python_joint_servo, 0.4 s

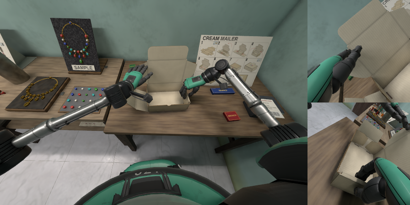R joints 30 44 -20 88 87 -85 -66, 470 -246 58, -5 8 -100, 16 98 7, 5, tips 10 36 124, 23 56 125, 7 57 125, -10 43 56, -22 41 51. L joints 48 39 -66 121 1 -59 62, 509 6 140, 43 -17 -88, -83 31 -47, 29, tips 63 -100 75, 26 -141 100, 4 -148 108, -17 -138 104, -41 -116 91. Torso joints 262. Base. Head -7 49. Camera 122 -9 525, 57 -8 -82, -12 -99 1
right.servo_j([0.527, 0.775, -0.348, 1.539, 1.525, -1.481, -1.146])
right.gripper.move(0.005)
right.move_thumb(0.010, 0.036, 0.124)
right.move_index(0.023, 0.056, 0.125)
right.move_middle(0.007, 0.057, 0.125)
right.move_ring(-0.010, 0.043, 0.056)
right.move_little(-0.022, 0.041, 0.051)
left.servo_j([0.838, 0.689, -1.152, 2.110, 0.015, -1.036, 1.077])
left.gripper.move(0.029)
left.move_thumb(0.063, -0.100, 0.075)
left.move_index(0.026, -0.141, 0.100)
left.move_middle(0.004, -0.148, 0.108)
left.move_ring(-0.017, -0.138, 0.104)
left.move_little(-0.041, -0.116, 0.091)
torso.move(0.262)
base.move(0.000, 0.000, 0.000)
head.move(-0.117, 0.850)

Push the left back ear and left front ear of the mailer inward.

right.gripper.move(0.000)
right.move_thumb(0.011, 0.043, 0.122)
right.move_index(0.023, 0.054, 0.124)
right.move_middle(0.006, 0.050, 0.122)
left.gripper.move(0.000)
left.move_thumb(0.032, -0.055, 0.086)
left.move_index(0.017, -0.054, 0.127)
left.move_middle(0.006, -0.045, 0.083)
left.move_ring(-0.010, -0.043, 0.084)
left.move_little(-0.025, -0.045, 0.082)
head.move(-0.118, 0.849)
